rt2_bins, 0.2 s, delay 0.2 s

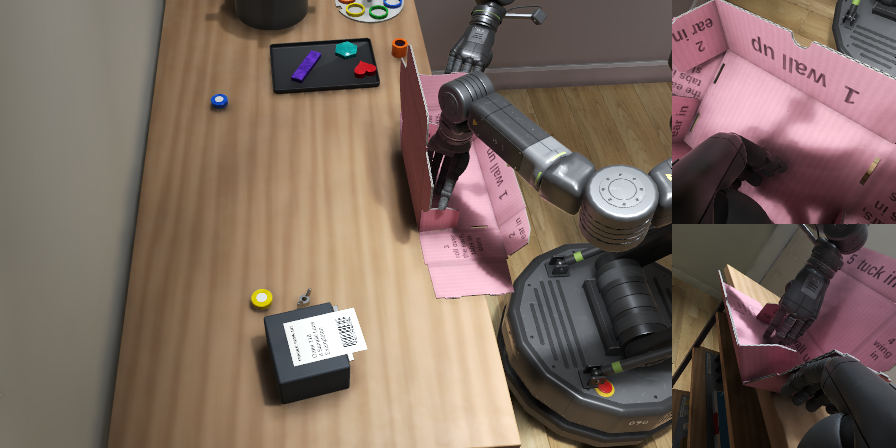R 422 -216 843, 16 34 -93, 45 81 37, 79, tips 15 0 125, 21 94 125, 4 94 126, -12 95 122, -28 96 107. L 521 61 845, 27 51 -82, 23 79 56, 92, tips 15 9 124, 20 -95 127, 4 -100 125, -13 -97 122, -28 -97 106. Base. Camera 783 905 1836, -5 -62 -78, -100 7 0

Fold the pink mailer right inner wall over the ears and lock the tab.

0 128 133 136 130 134 100 42 128 128 128 128 128 128 128 129 127 128 128 128 128 128 128 128 128 128 128 128 128 9 128 128 128 128 128 128 128 128 128 128 128 128 128 128 128 128 128 128
